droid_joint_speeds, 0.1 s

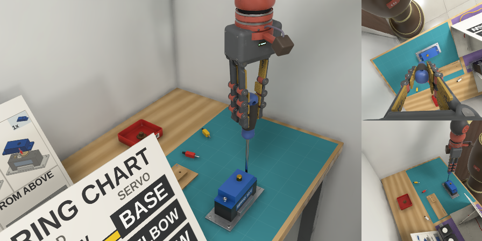R joints 2 1 35 106 0 38 26, 486 -12 221, -1 0 -100, 46 89 0, 31. Torso joints 269. Camera 238 565 613, 49 -68 -55, -83 -56 -5

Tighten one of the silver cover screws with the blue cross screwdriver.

[0.00, -0.01, 0.00, 0.00, 0.00, 0.01, -2.15, 0.84, 0.000]
